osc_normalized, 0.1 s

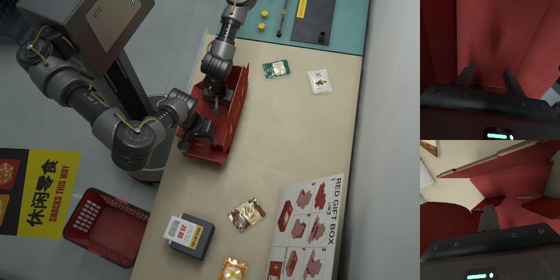R 508 -131 78, 43 8 -90, -88 -18 -44, 0. L 453 21 33, 0 0 -100, -98 -19 0, 62. Base. Camera 838 -539 1288, -26 31 -91, 88 47 -9

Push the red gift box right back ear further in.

[0.000, 0.000, 0.000, 0.000, 0.000, 0.000, 0.99, -0.011, 0.001, 0.114, 0.000, 0.000, 0.000, -0.13, 0.000, 0.000, 0.000]
